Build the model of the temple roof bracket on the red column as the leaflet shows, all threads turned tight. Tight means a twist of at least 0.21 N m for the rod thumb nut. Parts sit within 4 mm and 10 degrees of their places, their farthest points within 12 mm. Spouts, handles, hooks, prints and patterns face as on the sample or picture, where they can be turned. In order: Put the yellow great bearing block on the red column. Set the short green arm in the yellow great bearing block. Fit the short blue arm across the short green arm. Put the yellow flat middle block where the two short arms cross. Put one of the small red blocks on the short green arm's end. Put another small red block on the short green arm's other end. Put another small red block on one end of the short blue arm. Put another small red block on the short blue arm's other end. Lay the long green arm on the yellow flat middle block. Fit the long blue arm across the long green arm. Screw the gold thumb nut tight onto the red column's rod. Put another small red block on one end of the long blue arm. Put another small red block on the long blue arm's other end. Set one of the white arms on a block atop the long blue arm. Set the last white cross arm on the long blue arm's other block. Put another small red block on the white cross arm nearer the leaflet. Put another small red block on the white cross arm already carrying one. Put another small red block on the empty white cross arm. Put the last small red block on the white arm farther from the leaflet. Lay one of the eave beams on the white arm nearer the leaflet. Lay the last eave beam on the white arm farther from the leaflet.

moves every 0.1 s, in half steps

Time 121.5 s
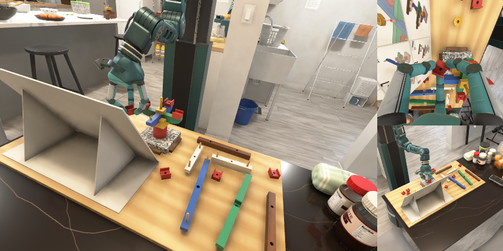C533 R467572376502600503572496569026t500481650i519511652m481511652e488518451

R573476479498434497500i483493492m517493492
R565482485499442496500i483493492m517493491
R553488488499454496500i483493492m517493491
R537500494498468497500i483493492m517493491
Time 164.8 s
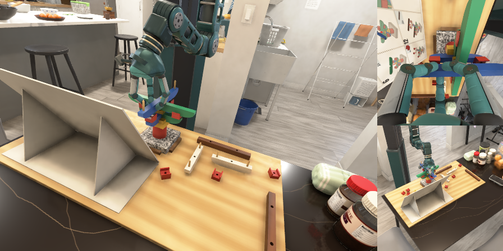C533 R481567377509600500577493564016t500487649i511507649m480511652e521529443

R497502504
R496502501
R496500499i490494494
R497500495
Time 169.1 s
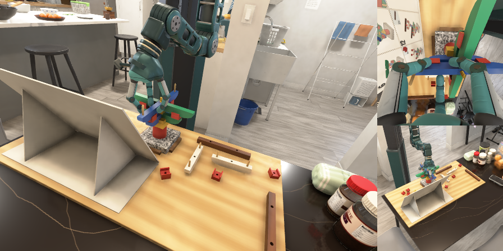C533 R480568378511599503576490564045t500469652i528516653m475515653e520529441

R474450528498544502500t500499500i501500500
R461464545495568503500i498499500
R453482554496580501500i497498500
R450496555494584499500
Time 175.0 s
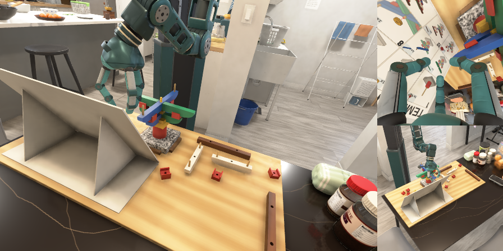C533 R467560359504598480600496505046t500468652i527516653m473515653e511527425

hold
hold
R501520496
R501538494500498500500
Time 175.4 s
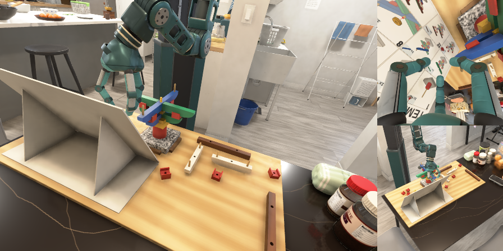C533 R467563358504598480600496505046t500468652i527516653m473515653e512527425

R503544496
R502532498
R505518497
R507506495
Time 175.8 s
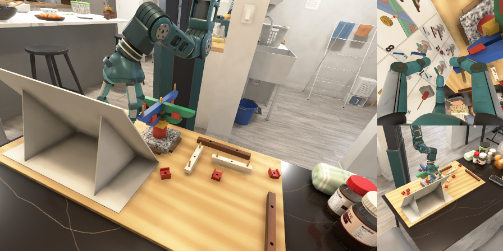C533 R468568358505598480600496506046t500468652i527516653m473515653e513528427

R507500495
R507500497
hold
hold
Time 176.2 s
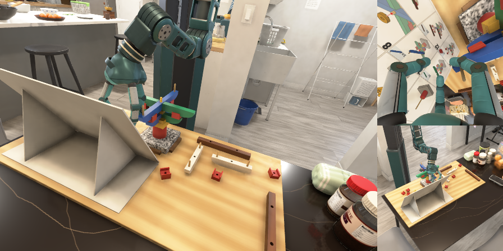C533 R469568357505598480600497506046t500468652i527516653m473515653e513528427

R502498500
hold
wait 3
R502500498
hold
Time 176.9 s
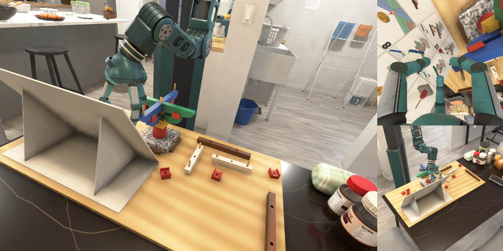C533 R469568357505598480600496506046t500468652i527516653m473515653e513528427

hold
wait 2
R502500498
hold
hold
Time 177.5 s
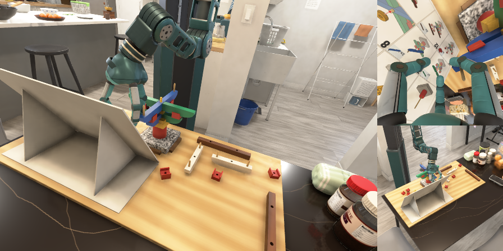C533 R469568357505598480600496506046t500468652i527516653m473515653e513528427

hold
R495500503
R491498504
R491486506
R495474507
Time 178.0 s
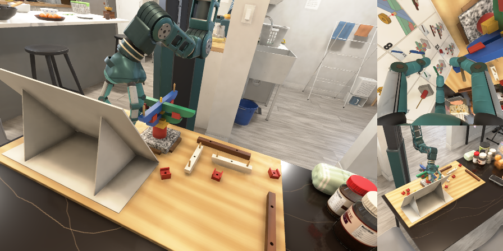C533 R468567358505598480600496506046t500468652i527516653m473515653e513528427

R496470507
R498476508
R499486504
R500494502
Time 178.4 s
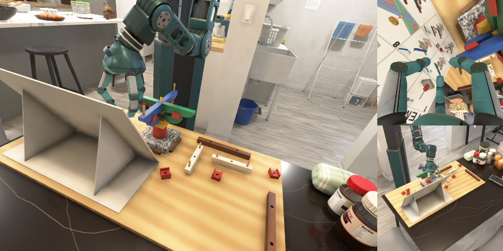C533 R468562359505598480600496506046t500468652i527516653m473515653e512528427

hold
hold
R500480500t500502500i497498500m502499500
R500458500i496498499m504498499
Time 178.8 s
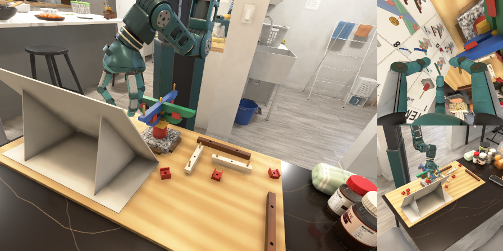C533 R468561359505598480600496506045t500469652i527515653m474515653e512528426

R500442500t500508498i489494496m511494496
R500442500t500501500i498499500m501499500
R500450500t500505498i494497498m506497498
R500464500t500498501i505503502m495503502
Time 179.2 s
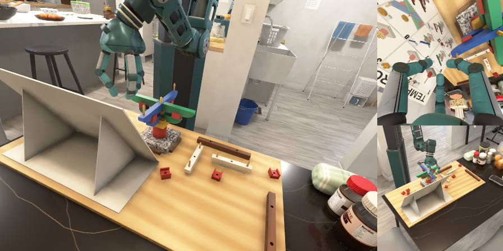C533 R468550359504598480600497506033t500473651i520512651m479512651e510526422

R500480500
hold
hold
hold
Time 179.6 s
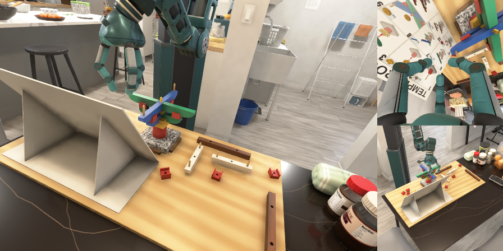C533 R468547359505598480600496506040t500472652i525514652m475514652e509526421

B497500498
B489500491
B476500481
B463501470
